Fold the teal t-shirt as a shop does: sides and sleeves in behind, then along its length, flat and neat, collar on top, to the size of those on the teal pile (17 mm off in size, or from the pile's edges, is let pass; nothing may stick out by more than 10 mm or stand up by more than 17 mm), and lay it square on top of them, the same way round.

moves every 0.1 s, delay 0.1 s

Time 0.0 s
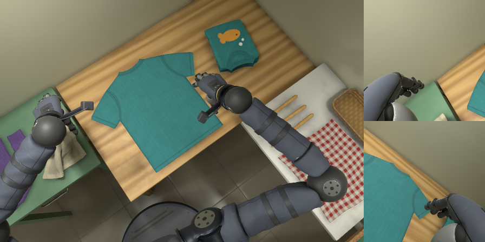C575 R521737336500600500445500583096t515488623i521606624m504606625r487607622l472604602e594695262 L414716313500600500555500417096t515512623i521394624m504394625r487393622l472396602e382696231

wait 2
Re500496500 Le499499500
R500501500e500492499 L500501500e497497500
Re501489499 Le496495500
Re501487499 Le495494500
Re500484500 Le495492500
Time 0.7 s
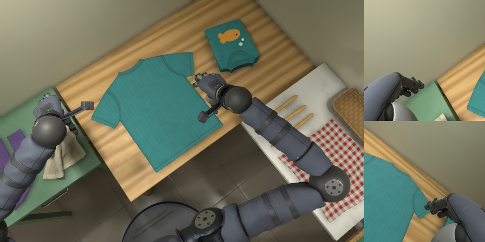C575 R521737336500600500445500583096t515488623i521606624m504606625r487607622l472604602e595693262 L414716313500600500555500417096t515512623i521394624m504394625r487393622l472396602e381694231

Re500482500 Le495491500
Re500481500 Le495491500
Re500481501 Le495491500
Re500481502 Le495491500
Re500482502 Le496491500
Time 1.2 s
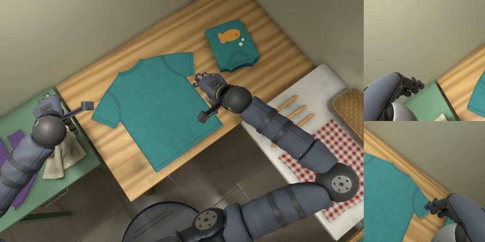C575 R521737336500600500445500583096t515488623i521606624m504606625r487607622l472604602e595683262 L414716313500600500555500417096t515512623i521394624m504394625r487393622l472396602e379690231

Re499484502 Le497492499
R500499500e499487502 L500499500e498493499
Re500490501 Le498494500
hold
hold
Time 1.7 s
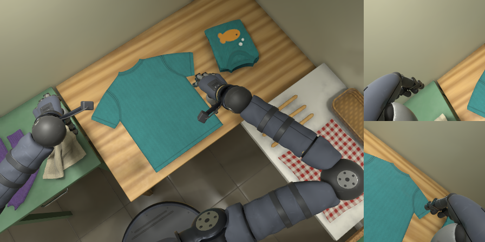C575 R521737336500600500445500583096t515488623i521606624m504606625r487607622l472604602e594675263 L414716313500600500555500417096t515512623i521394624m504394625r487393622l472396602e377685231

hold
hold
hold
R499499498t500501501i500499501m500498500r500498500l500499501 L499500499t500499500i500501500m500502500r500502500l500501501
R497500497500499500500t500510501i500490501m500490500r500490500l500493504 L499500498500501500500t500490501i500510501m500510500r500510500l500507504
R495500495500497500500t500512501i500487501m500488500r500488500l500492504 L497501498500502500500t500488501i500513501m500512500r500512500l500508504
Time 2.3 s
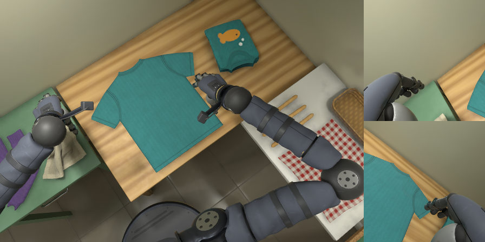C575 R521737335500600500445500583096t515489623i521604625m504605625r487605622l472603603e594675263 L413717313500600500555500417096t515511623i521396625m504395625r488395622l472397603e377685231

R493500492500496500500t500515501i500487500m500488500r500488500l501492504 L496501497500503500500t500485501i500513501m500512500r500512500l501508504
R490501489500495500500t500511500i500490500m500488500r500488500l501492503 L494502496500504500500t500489500i500510500m500512500r500512500l501508503
R487501487500493500500t500510501i500496501m500497500r500494500l500494503 L494503494500505500500t500491500i500504500m500502500r500506500
R484501484500492500500t500503500i500497500m500498500r500498500l499500500 L492504493500505500500t500497500m500502500r500502500l499500500
R483501481500491500500t500506500i500497500m500498500r500498500l500497501 L491505493500506500500t500493500i500503500m500502500r500502500l500503501
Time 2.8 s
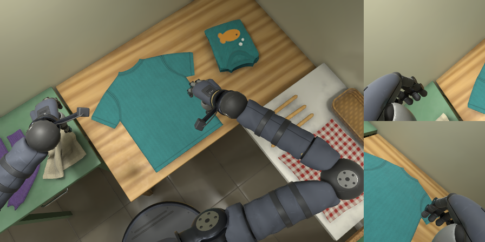C575 R516737330500600500437500577065t515508625i521588626m504589625r488588622l472591608e595676264 L411718311500600500549500413066t515492624i521412626m504410625r488412622l473409608e374687228

R480502478500489500500t501519498i500489499m500493499r500498500 L490506492500508500500t501481499i500510500m500507500
R477502476500488500500t500502500i500499500m500499500l500498500 L488506491500509500500t500497500i500501500m500501500
R474502473500486500500t500493500i500503500m500499500l499503499 L486506490500510500500t500507500i500498500m500501500
R472503471500485500500i500505500l499503499 L486507489500510499500
R471503469500484500500l499503499 L485508488500511499500e483508480
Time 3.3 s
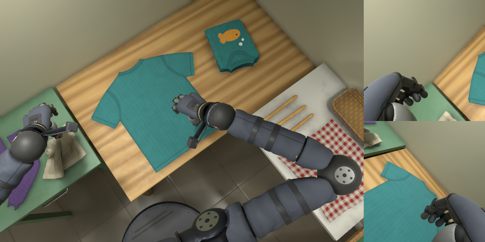C575 R502739316500600500419500559060t515510625i521585625m504586625r488586622l473587610e594680268 L404721306500600500533500406060t515490625i521415626m504414625r488414622l473412609e365692219

R470504468500484500500l499503499 L484508488500511500500e484506479
R469503467499484501500l500503499 L484508487500512500500
R469503467499484500500 L484510487500512500500
R469503467500483500500 L484508488500512500500
R469504468500483500500l499503499 L484508488500512500500
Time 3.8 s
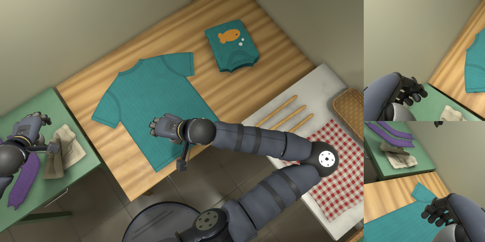C575 R488740300501600500406501535062t515508625i521585625m504585625r488586622l473587610e590694278 L396726300500600500514500401062t515492624i521414626m504414625r488414622l473412609e358695210

R469503468500484500500e465557531 L484508488500512500500
R468503467500484500500e457548530 L484509488500511500500
R468503467500483500500 L484509487500511500500
R469503466500483500500 L484508487500512500500
R469503467500483500500 L484508488500512500500
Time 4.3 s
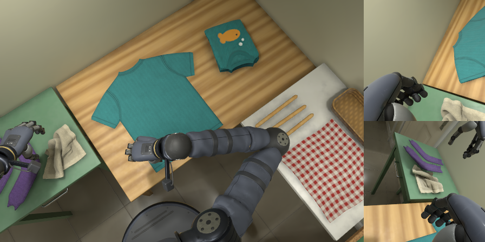C575 R471742283500600500400500505062t515508625i521585625m504585625r488586622l473588610e570722294 L388730293500600500492500400062t515492624i521414626m504414625r488414622l473412609e353700199

R469503467499484500500 L484508488500512500500
R469503467499484500500 L484509487500512499500
R469503467500483501500 L484508487500511500500
R469503467500483501500 L484508487500511500500
R469503467500484500500 L485508488500512500500
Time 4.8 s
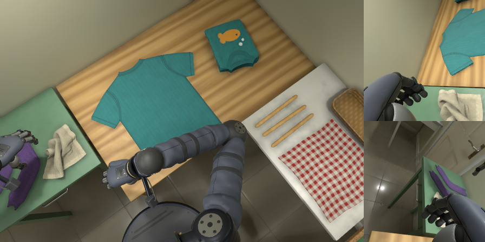C575 R453744263500600500404500471062t515508625i521585625m504585625r488586622l473588610e536736303 L379735286500600501469501405062t515492624i521414626m504414625r488414622l473412609e349705189

R470503468500484500500 L485508488499512500500
R472503470500485500500 L485508489499511500500
R474503473500486501500 L486508490500510500500
R477502475500487501500 L488506491500509500500e499502492
R480502477499489501500 L490505491500508500500e499501494
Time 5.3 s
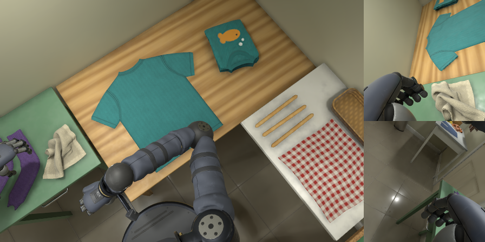C575 R439746249500600501415501448062t515508625i521585625m504585625r488586622l473588610e515738303 L372739281500600500452500412062t515492624i521414626m504414625r488414622l473412609e349708185

R482502480499490500500 L491505492500507500500e499502494
R484502483500492500500 L492505494500506500500e499501495
R486501486500493500500 L493503495500505500500e500501498
R490501489500494501500 L495503496500504500500e500502498
R493500491500496501500 L497502497500503500500
